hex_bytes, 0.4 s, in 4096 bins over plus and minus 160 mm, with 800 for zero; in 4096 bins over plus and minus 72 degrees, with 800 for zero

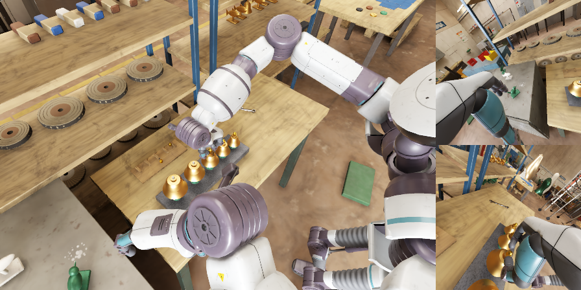R -7 849 666, 1 100 -1, 63 0 78, 11, tips 24 36 133, 26 81 135, 8 54 93. L -91 555 186, 0 100 1, 99 0 -10, 119, tips 21 14 152, 30 -130 154, 6 -130 154. Base. Camera 992, 2 77 64, 100 -3 0

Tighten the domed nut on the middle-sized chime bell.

8177FF7FC8008042E3E84800800800800800800800800800800800800800800800000800800800800800800800800800800800800
